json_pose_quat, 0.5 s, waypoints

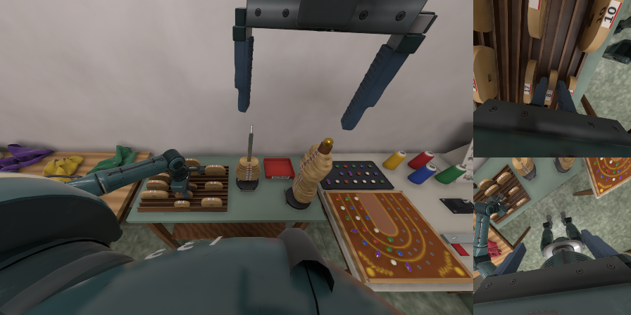R 288 16 1340, 0 0 -100, 0 -100 0, 110. L 392 353 822, 0 0 -100, -95 -31 0, 21. Base. Head 18 46. Camera 106 26 1432, 66 22 -72, 32 -95 0
{"right": {"position": [0.288, 0.016, 1.340], "rotation": [0.000, -1.000, 0.000, 0.000], "gripper": 0.110}, "left": {"position": [0.392, 0.353, 0.822], "rotation": [0.001, -0.811, 0.586, 0.000], "gripper": 0.021}, "base": [0.000, 0.000, 0.000], "head": [0.321, 0.805]}

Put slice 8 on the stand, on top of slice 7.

{"left": {"position": [0.392, 0.353, 0.819], "rotation": [0.002, -0.811, 0.586, 0.000], "gripper": 0.008}}
